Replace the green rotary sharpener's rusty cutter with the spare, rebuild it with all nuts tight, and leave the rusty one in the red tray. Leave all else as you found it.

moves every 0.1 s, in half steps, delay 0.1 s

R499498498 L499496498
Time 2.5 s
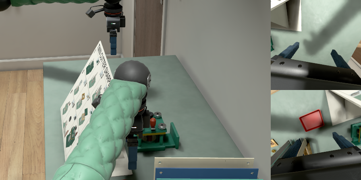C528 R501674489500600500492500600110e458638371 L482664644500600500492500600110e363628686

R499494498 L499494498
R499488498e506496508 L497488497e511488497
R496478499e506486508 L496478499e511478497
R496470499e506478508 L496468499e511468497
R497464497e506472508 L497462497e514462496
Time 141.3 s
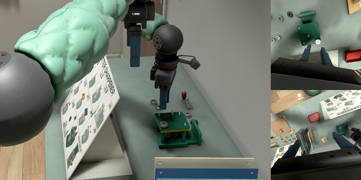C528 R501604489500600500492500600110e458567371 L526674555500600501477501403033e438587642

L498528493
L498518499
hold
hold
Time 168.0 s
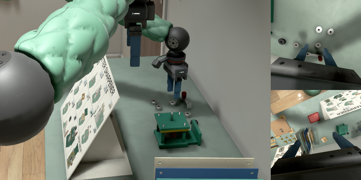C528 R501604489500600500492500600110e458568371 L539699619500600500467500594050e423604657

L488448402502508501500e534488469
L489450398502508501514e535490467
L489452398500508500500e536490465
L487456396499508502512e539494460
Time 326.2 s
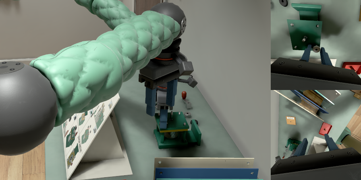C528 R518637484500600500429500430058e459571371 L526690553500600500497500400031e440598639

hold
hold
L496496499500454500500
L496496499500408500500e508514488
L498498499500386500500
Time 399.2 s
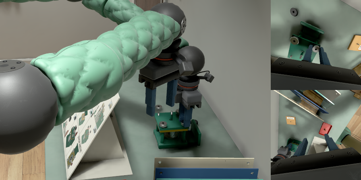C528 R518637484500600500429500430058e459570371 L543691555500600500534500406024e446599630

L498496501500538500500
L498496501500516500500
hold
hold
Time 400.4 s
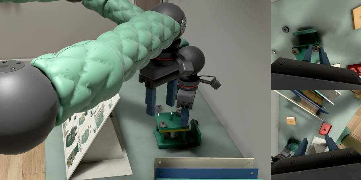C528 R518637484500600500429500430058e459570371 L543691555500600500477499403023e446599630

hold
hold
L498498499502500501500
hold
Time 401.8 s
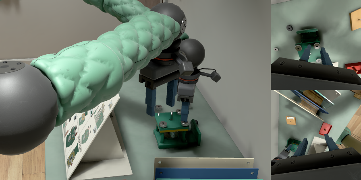C528 R518637484500600500429500430058e459570371 L543685557500600500484500401033e445595632

L488488540500448500500
L484500545500440500500e490506514
L483504551500434500500e487508517
L479508563500418500500e483510522
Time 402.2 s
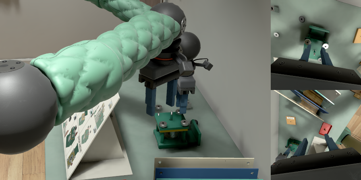C528 R518637484500600500429500430058e459570371 L540683565500600500523500403033e441594638

L476510574500402500500e474514532
L474510580500396500500e474514532
L474508580500394500500e472514531
L476508580500392500500e472512529
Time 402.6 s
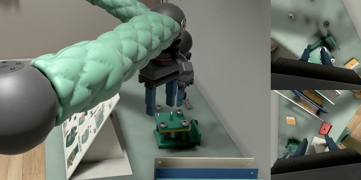C528 R518637484500600500429500430058e459571371 L535686581500600500579500439033e434595647

L474510580500392500500e473514527
L474512580500392500500e474514525
L475510578500396500500e477512522
L478510566500410500500e483514516
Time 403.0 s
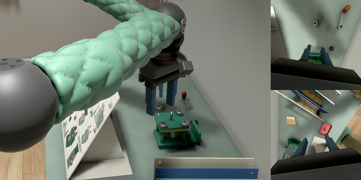C528 R518637484500600500429500430058e459570371 L531688595500600500600500502033e425595656

L481506555500426500500e486514512
L484506545500436500500e492512506
L487510538500446500500
L486518533500454500500
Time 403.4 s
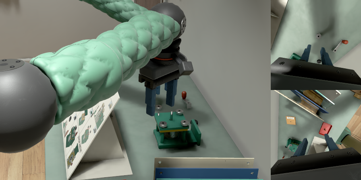C528 R518636484500600500429500430058e459570371 L527691609500600500580500559033e418596662

L487530529500460500500
L493532517500476500500
L497528503
L501514498
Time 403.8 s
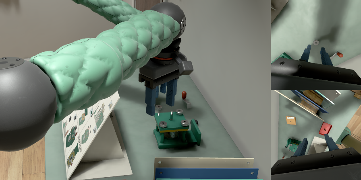C528 R518637484500600500429500430058e459570371 L526697614500600500565500576033e415598664

hold
hold
hold
hold
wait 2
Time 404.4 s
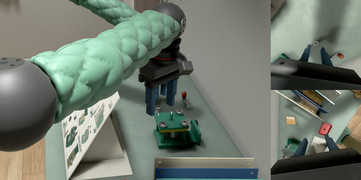C528 R518637484500600500429500430058e459570371 L526699614500600500565500576033e416600663

hold
L496514499
L494530498e525520480
L494542498
L498540499
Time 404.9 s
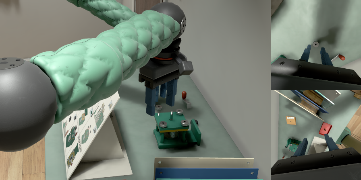C528 R518637484500600500429500430058e459570371 L526702614500600500565500576033e416601663

L498534499
L496526499
L496512499
hold
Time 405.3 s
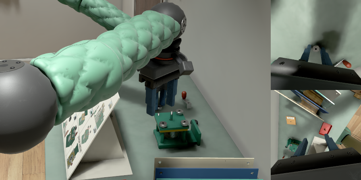C528 R518637484500600500429500430058e459571371 L526710614500600500565500576033e417604661

L499496498
L499496498500500500485
hold
hold
hold
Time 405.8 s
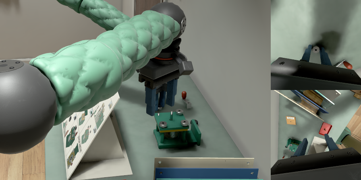C528 R518637484500600500429500430058e459571371 L526711614500600500565500576029e418605661

hold
L499496498502500501492
hold
hold
hold
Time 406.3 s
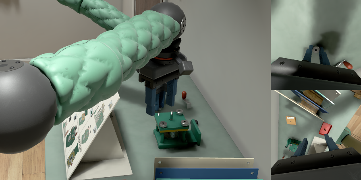C528 R518637484500600500429500430058e459571371 L526711614500600500565500576023e418605661

L497488489500482500500
L495478474500460500500e517498484
L494464457500434500500e522494482
L495456446500414500500e525494478
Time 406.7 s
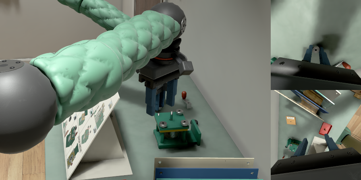C528 R518637484500600500429500430058e459571371 L525709612500600500554500584023e418604661

L496450438500402500500e525494478
L497448434500398500500e525492478
L494450436500396500500e525494478
L494450438500396500500e528492475
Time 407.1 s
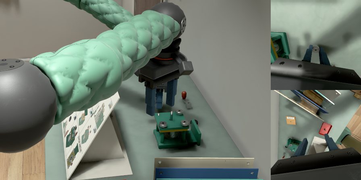C528 R518637484500600500429500430058e459570371 L525701600500600500493500600023e421600659

L494450438500396500500e531492472
L492452435500398500500e531492472
L494452436500398500500e529496473
L496450438500398500500e532494470
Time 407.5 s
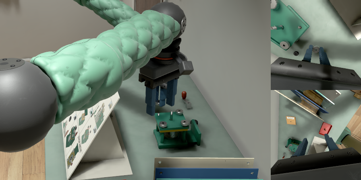C528 R518637484500600500429500430058e459570372 L524692589500600500434500575023e424597657

L496456444500410500500e530494471
L494464452500426500500e530496471
L493474460500438500500
L496476465500444500500
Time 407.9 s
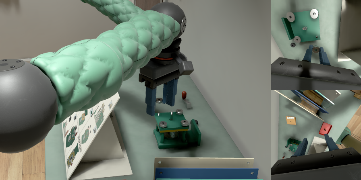C528 R518637484500600500429500430058e459570372 L523683576500600500401500512023e427594654

L498494472500454500500
L497514476500462500500
L496526484500476500500
L498528493e513518483
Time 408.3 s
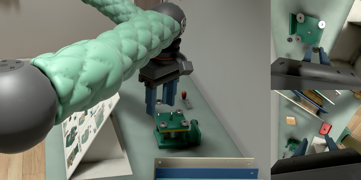C528 R518637484500600500429500430058e459570372 L523682571499600500402499478023e430595651

L498520499
L498506499501500498500
hold
hold
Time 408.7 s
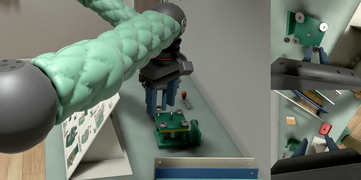C528 R518637484500600500429500430058e459570372 L523687570500600500404500474023e430597650

hold
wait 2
L498500499
L498502499
L496506499
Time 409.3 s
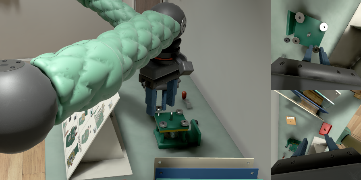C528 R518637484500600500429500430058e459570372 L523687570500600500404500474023e430597650

L496506499
L496506499
L499506498
L499506498
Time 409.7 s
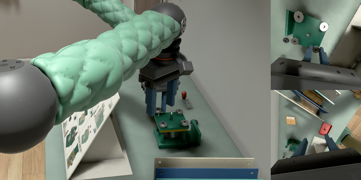C528 R518637484500600500429500430058e459570372 L523689570500600500404500474023e430598650

L498496499
hold
hold
hold
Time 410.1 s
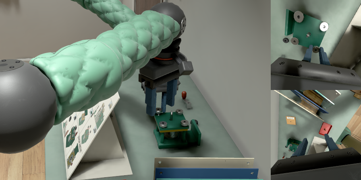C528 R518637484500600500429500430058e459570372 L523689570500600500404500474023e430598650

hold
hold
L499498498
L501498498
L500498500
